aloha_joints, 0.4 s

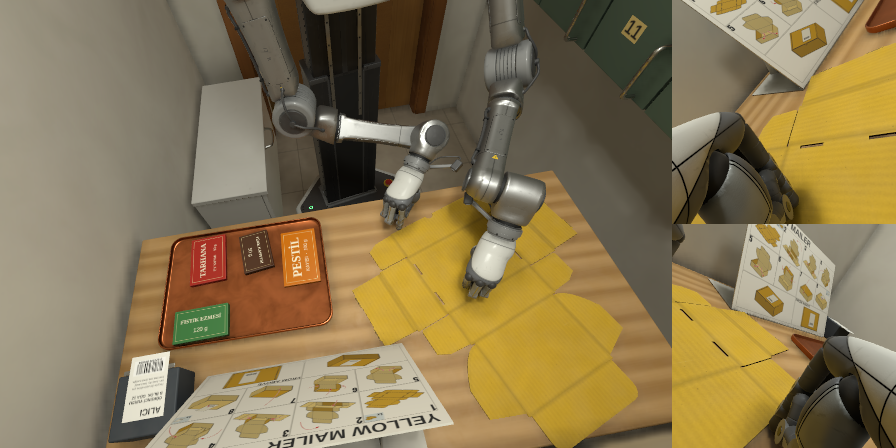R joints 9 -1 -68 74 -40 -108 125, 421 -33 12, 26 -22 -94, 50 -80 32, 0, tips 22 47 87, 19 49 134, 6 47 80, -11 43 72. L joints 23 15 -41 79 29 -44 -6, 625 45 17, 8 -7 -99, -70 71 -10, 0, tips 22 -48 87, 19 -50 134, 6 -47 81, -11 -43 71. Torso joints 866. Base. Camera 807 -281 751, -52 11 -85, 32 94 -7
[0.399, 0.258, -0.710, 1.387, 0.514, -0.775, -0.099, 0.00, 0.022, -0.048, 0.087, 0.019, -0.050, 0.134, 0.006, -0.047, 0.081, -0.011, -0.043, 0.071, 0.159, -0.022, -1.193, 1.289, -0.703, -1.885, 2.186, 0.00, 0.022, 0.047, 0.087, 0.019, 0.049, 0.134, 0.006, 0.047, 0.080, -0.011, 0.043, 0.072, 0.866, 0.000, 0.000, 0.000]

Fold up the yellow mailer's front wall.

[0.400, 0.253, -0.717, 1.359, 0.520, -0.765, -0.107, 0.00, 0.022, -0.048, 0.087, 0.018, -0.055, 0.136, 0.006, -0.047, 0.081, -0.011, -0.043, 0.072, 0.170, -0.023, -1.185, 1.306, -0.706, -1.891, 2.169, 0.00, 0.022, 0.048, 0.087, 0.018, 0.053, 0.135, 0.006, 0.047, 0.080, -0.011, 0.043, 0.072, 0.865, 0.000, 0.000, 0.000]
